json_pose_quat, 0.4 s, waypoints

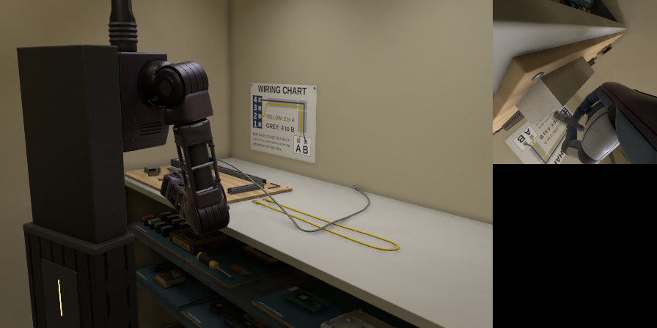R 437 77 928, 95 -31 5, 31 93 -18, 3, tips 14 27 90, 16 47 92, 6 38 52, -8 36 47, -19 36 42. Base. Camera -735 -927 1287, 79 58 -20, 59 -81 0
{"arm": {"position": [0.437, 0.077, 0.928], "rotation": [0.703, 0.046, 0.686, -0.179], "gripper": 0.003, "thumb": [0.014, 0.027, 0.090], "index": [0.016, 0.047, 0.092], "middle": [0.006, 0.038, 0.052], "ring": [-0.008, 0.036, 0.047], "little": [-0.019, 0.036, 0.042]}, "base": [0.000, 0.000, 0.000]}

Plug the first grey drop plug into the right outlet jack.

{"arm": {"position": [0.435, 0.078, 0.925], "rotation": [0.700, 0.031, 0.692, -0.174], "gripper": 0.000, "thumb": [0.017, 0.043, 0.082], "index": [0.018, 0.033, 0.083], "little": [-0.018, 0.036, 0.042]}}
